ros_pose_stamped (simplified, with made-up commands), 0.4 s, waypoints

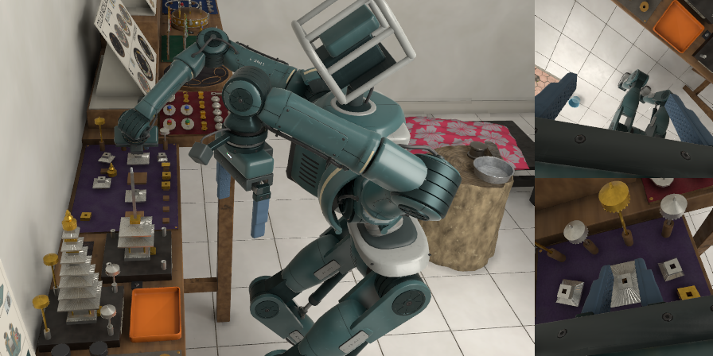R 524 -321 51, 0 -71 -70, -100 1 -1, 28. L 323 383 337, 2 3 -100, 37 -93 -2, 110. Base. Camera 423 1172 923, -15 -82 -55, -99 14 6
right_pose: {position: {x: 0.5243, y: -0.3207, z: 0.0511}, orientation: {x: 0.648, y: -0.657, z: 0.275, w: 0.270}}
right_gripper: {position: 0.0279}
left_pose: {position: {x: 0.3227, y: 0.3826, z: 0.3370}, orientation: {x: -0.982, y: -0.189, z: -0.013, w: 0.013}}
left_gripper: {position: 0.1100}
base: {forward: 0.0000, left: 0.0000, turn_left: 0.000}

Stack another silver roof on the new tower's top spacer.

right_pose: {position: {x: 0.5284, y: -0.3184, z: 0.0321}, orientation: {x: 0.652, y: -0.655, z: 0.273, w: 0.266}}
left_pose: {position: {x: 0.3228, y: 0.3826, z: 0.3369}, orientation: {x: -0.982, y: -0.189, z: -0.013, w: 0.013}}
base: {forward: 0.0001, left: 0.0001, turn_left: 0.000}
